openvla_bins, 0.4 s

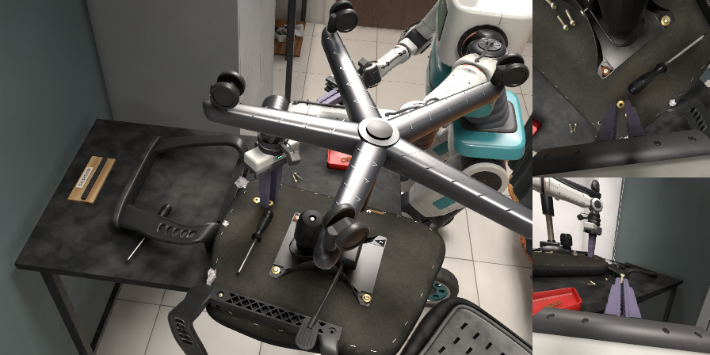R 138 -199 1621, -74 48 -48, -68 -54 51, 4. L 7 53 1351, -4 74 67, -77 41 -49, 17. Base. Camera 1845, 2 -70 -72

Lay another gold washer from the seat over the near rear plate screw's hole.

128 128 128 128 128 128 0 144 118 114 131 145 146 25 128 128 128
